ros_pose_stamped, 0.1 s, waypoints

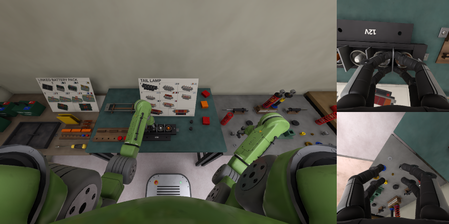R 355 -475 126, 11 -11 -99, 78 63 1, 37, tips 18 -27 147, 18 27 147, -18 27 147, -18 -27 147. L 467 139 48, 0 1 -100, -3 100 1, 0, tips 19 7 146, 18 -7 146, -18 -7 146, -18 6 146. Base. Head 0 57. Camera 102 -1 814, 55 0 -84, 0 -100 0
right_pose: {position: {x: 0.3550, y: -0.4748, z: 0.1263}, orientation: {x: 0.430, y: 0.899, z: -0.027, w: 0.074}}
right_gripper: {position: 0.0374}
right_thumb: {thumb_x: 0.0181, thumb_y: -0.0269, thumb_z: 0.1468}
right_index: {index_x: 0.0184, index_y: 0.0266, index_z: 0.1469}
right_middle: {middle_x: -0.0184, middle_y: 0.0273, middle_z: 0.1470}
right_ring: {ring_x: -0.0184, ring_y: -0.0272, ring_z: 0.1469}
left_pose: {position: {x: 0.4665, y: 0.1394, z: 0.0475}, orientation: {x: 0.015, y: -1.000, z: -0.004, w: 0.000}}
left_gripper: {position: 0.0000}
left_thumb: {thumb_x: 0.0187, thumb_y: 0.0072, thumb_z: 0.1457}
left_index: {index_x: 0.0184, index_y: -0.0066, index_z: 0.1462}
left_middle: {middle_x: -0.0184, middle_y: -0.0074, middle_z: 0.1457}
left_ring: {ring_x: -0.0184, ring_y: 0.0063, ring_z: 0.1461}
base: {forward: 0.0000, left: 0.0000, turn_left: 0.000}
head: {pan: -0.001, tilt: 0.993}

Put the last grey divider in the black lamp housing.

right_pose: {position: {x: 0.3590, y: -0.4705, z: 0.1255}, orientation: {x: 0.414, y: 0.907, z: -0.026, w: 0.074}}
right_gripper: {position: 0.0437}
right_thumb: {thumb_x: 0.0181, thumb_y: -0.0319, thumb_z: 0.1468}
right_index: {index_x: 0.0184, index_y: 0.0316, index_z: 0.1469}
right_middle: {middle_x: -0.0184, middle_y: 0.0323, middle_z: 0.1470}
right_ring: {ring_x: -0.0184, ring_y: -0.0322, ring_z: 0.1469}
left_pose: {position: {x: 0.4662, y: 0.1393, z: 0.0458}, orientation: {x: 0.015, y: -1.000, z: -0.001, w: -0.001}}
left_thumb: {thumb_x: 0.0187, thumb_y: 0.0022, thumb_z: 0.1437}
left_index: {index_x: 0.0184, index_y: 0.0014, index_z: 0.1432}
left_middle: {middle_x: -0.0184, middle_y: -0.0004, middle_z: 0.1427}
left_ring: {ring_x: -0.0184, ring_y: -0.0017, ring_z: 0.1431}
base: {forward: 0.0006, left: 0.0004, turn_left: 0.000}
head: {pan: 0.000, tilt: 0.991}
